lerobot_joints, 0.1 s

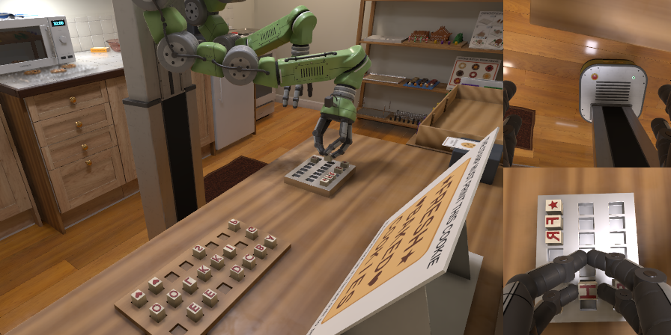R joints -26 17 48 32 96 147 -31, 535 -87 70, -8 -46 -88, -99 16 0, 0, tips 18 -6 146, 18 7 147, -18 16 147, -18 -16 146. L joints -4 -60 91 85 113 156 -153, 344 182 127, 0 0 -100, 0 -100 0, 126, tips 18 74 147, 18 -74 147, -18 -74 147, -18 74 147. Torso joints 763. Base. Camera 773 -978 486, -42 78 -46, 89 46 -2
{"right_j1.pos": -25.6, "right_j2.pos": 16.9, "right_j3.pos": 48.1, "right_j4.pos": 32.4, "right_j5.pos": 95.8, "right_j6.pos": 147.2, "right_j7.pos": -30.9, "right_grip.pos": 0, "right_thumb_x.pos": 18.4, "right_thumb_y.pos": -6.0, "right_thumb_z.pos": 146.2, "right_index_x.pos": 18.4, "right_index_y.pos": 6.6, "right_index_z.pos": 146.7, "right_middle_x.pos": -18.4, "right_middle_y.pos": 16.4, "right_middle_z.pos": 146.6, "right_ring_x.pos": -18.4, "right_ring_y.pos": -15.9, "right_ring_z.pos": 146.4, "left_j1.pos": -3.5, "left_j2.pos": -60.0, "left_j3.pos": 91.0, "left_j4.pos": 84.8, "left_j5.pos": 113.0, "left_j6.pos": 156.0, "left_j7.pos": -153.5, "left_grip.pos": 100, "left_thumb_x.pos": 18.4, "left_thumb_y.pos": 74.0, "left_thumb_z.pos": 146.6, "left_index_x.pos": 18.4, "left_index_y.pos": -74.1, "left_index_z.pos": 146.5, "left_middle_x.pos": -18.4, "left_middle_y.pos": -74.1, "left_middle_z.pos": 146.5, "left_ring_x.pos": -18.4, "left_ring_y.pos": 74.1, "left_ring_z.pos": 146.5, "t1.pos": 762.5, "forward.pos": 0.0, "left.pos": 0.0, "turn_left.pos": 0.0}

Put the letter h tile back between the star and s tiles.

{"right_j1.pos": -25.5, "right_j2.pos": 17.6, "right_j3.pos": 48.1, "right_j4.pos": 31.9, "right_j5.pos": 95.6, "right_j6.pos": 147.4, "right_j7.pos": -31.2, "right_grip.pos": 0, "right_thumb_x.pos": 18.4, "right_thumb_y.pos": -2.4, "right_thumb_z.pos": 144.9, "right_index_x.pos": 18.4, "right_index_y.pos": 2.6, "right_index_z.pos": 144.7, "right_middle_x.pos": -18.4, "right_middle_y.pos": 10.7, "right_middle_z.pos": 144.6, "right_ring_x.pos": -18.4, "right_ring_y.pos": -10.3, "right_ring_z.pos": 144.4, "left_j1.pos": -3.5, "left_j2.pos": -60.0, "left_j3.pos": 90.9, "left_j4.pos": 84.8, "left_j5.pos": 113.0, "left_j6.pos": 156.0, "left_j7.pos": -153.5, "left_grip.pos": 100, "left_thumb_x.pos": 18.4, "left_thumb_y.pos": 74.0, "left_thumb_z.pos": 146.6, "left_index_x.pos": 18.4, "left_index_y.pos": -74.1, "left_index_z.pos": 146.5, "left_middle_x.pos": -18.4, "left_middle_y.pos": -74.1, "left_middle_z.pos": 146.5, "left_ring_x.pos": -18.4, "left_ring_y.pos": 74.1, "left_ring_z.pos": 146.5, "t1.pos": 762.5, "forward.pos": -0.1, "left.pos": 0.0, "turn_left.pos": 0.0}
